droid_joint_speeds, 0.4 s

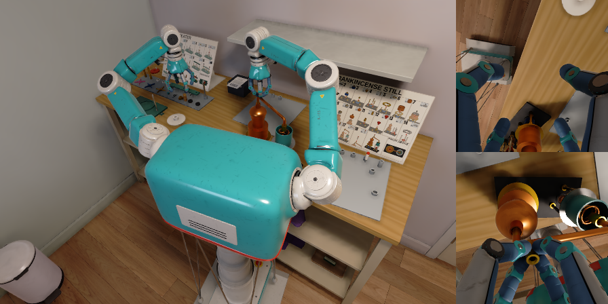R joints 121 18 -81 60 -60 102 49, 432 33 1181, -4 -8 -100, -95 -32 7, 7, tips 0 -10 122, 10 0 123, 0 10 123, -11 0 122. L joints 80 84 -44 104 -70 115 100, 393 382 1177, 0 0 -100, 57 82 0, 80, tips 0 47 123, 47 0 123, 0 -46 123, -47 0 123. Torso joints 453. Base. Camera -469 -287 1798, 63 35 -70, 41 -91 -8

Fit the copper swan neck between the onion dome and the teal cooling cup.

[-0.04, 0.02, -0.01, 0.09, -0.02, -0.07, 0.04, 1.00, 0.000, 0.003, 0.000, -0.001, 0.000, -0.003, 0.000, 0.000, 0.000, 0.003, 0.000, -0.002, 0.00, 0.00, 0.00, 0.00, 0.00, 0.00, 0.00, 0.37, 0.000, 0.000, 0.000, 0.000, 0.000, 0.000, 0.000, 0.000, 0.000, 0.000, 0.000, 0.000, 0.000, 0.000, 0.000, 0.000]
